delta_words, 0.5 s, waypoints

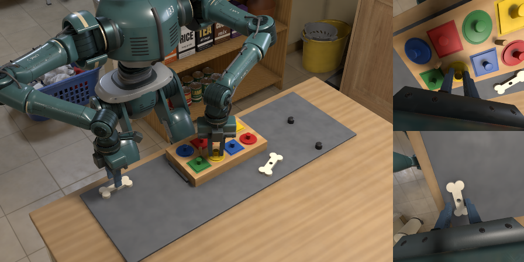R -255 1025 992, 0 100 0, 59 0 -81, 33. L 42 1011 1088, 0 100 1, 100 0 4, 22. Base. Camera 1073, -1 65 76, 100 2 0

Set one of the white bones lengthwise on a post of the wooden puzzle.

R right 0 L right 9 up 38 cw 2 open 11 B500500500
